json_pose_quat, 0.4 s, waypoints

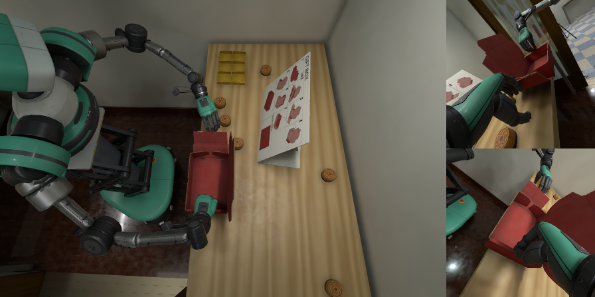R 521 -291 858, 1 0 -100, 8 100 0, 0, tips 14 39 125, 21 47 124, 4 48 124, -13 47 122, -28 49 109. L 527 73 846, 14 -41 -90, -30 85 -44, 51, tips 15 -13 124, 20 -80 125, 3 -79 125, -12 -81 122, -28 -83 109. Base. Camera 622 -431 1758, -3 40 -92, 100 -1 -3
{"right": {"position": [0.521, -0.291, 0.858], "rotation": [0.007, 0.039, 0.999, -0.001], "gripper": 0.000, "thumb": [0.014, 0.039, 0.125], "index": [0.021, 0.047, 0.124], "middle": [0.004, 0.048, 0.124], "ring": [-0.013, 0.047, 0.122], "little": [-0.028, 0.049, 0.109]}, "left": {"position": [0.527, 0.073, 0.846], "rotation": [0.036, -0.166, 0.960, -0.221], "gripper": 0.051, "thumb": [0.015, -0.013, 0.124], "index": [0.020, -0.080, 0.125], "middle": [0.003, -0.079, 0.125], "ring": [-0.012, -0.081, 0.122], "little": [-0.028, -0.083, 0.109]}, "base": [0.000, 0.000, 0.000]}

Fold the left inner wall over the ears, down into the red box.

{"right": {"position": [0.520, -0.291, 0.852], "rotation": [0.002, 0.039, 0.999, -0.001], "thumb": [0.016, 0.048, 0.122], "index": [0.020, 0.045, 0.123], "ring": [-0.013, 0.046, 0.121]}, "left": {"position": [0.528, 0.068, 0.849], "rotation": [0.034, -0.156, 0.962, -0.223], "gripper": 0.052, "index": [0.021, -0.081, 0.125], "middle": [0.004, -0.080, 0.126], "little": [-0.027, -0.082, 0.109]}}
